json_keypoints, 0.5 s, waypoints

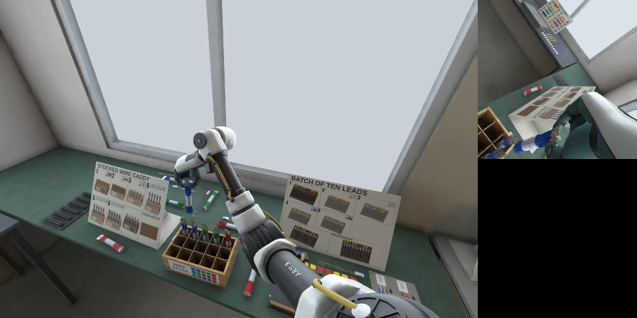R 606 -288 1120, 18 -1 -98, 64 76 11, 9, tips 15 30 124, 15 65 125, 6 45 63, -10 42 56, -22 41 51. Base. Head -40 32. Camera 62 -63 1573, 65 -55 -53, -64 -76 0
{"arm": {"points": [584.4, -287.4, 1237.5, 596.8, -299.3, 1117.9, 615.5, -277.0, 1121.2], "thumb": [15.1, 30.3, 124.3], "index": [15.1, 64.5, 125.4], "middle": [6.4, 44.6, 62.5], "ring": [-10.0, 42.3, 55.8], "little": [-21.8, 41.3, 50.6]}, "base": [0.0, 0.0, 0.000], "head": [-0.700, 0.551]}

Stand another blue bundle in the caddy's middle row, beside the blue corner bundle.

{"arm": {"points": [609.5, -217.8, 1222.3, 603.6, -225.7, 1102.3, 616.9, -210.8, 1102.4], "thumb": [16.9, 48.5, 118.5], "index": [17.9, 47.4, 119.6], "ring": [-10.1, 42.5, 55.6], "little": [-21.4, 41.3, 50.5]}, "base": [-0.1, 0.2, 0.000], "head": [-0.698, 0.551]}
